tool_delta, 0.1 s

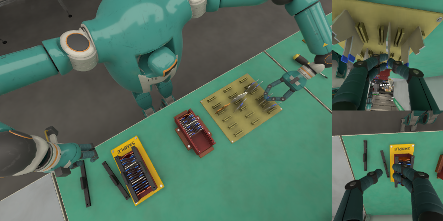R -266 477 22, 0 100 0, 85 0 53, 21, tips 0 -20 145, 12 18 147, -12 18 147. L 467 646 310, -56 76 -32, 56 6 -83, 0, tips 0 7 144, 12 -6 146, -12 -6 146. Base. Camera 713, -3 93 36, 100 3 0

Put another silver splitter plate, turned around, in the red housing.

R500500500500500500501t500500500i500501500m500501500 L485499484499500501500t500478487i500517491m500518490 B500500500
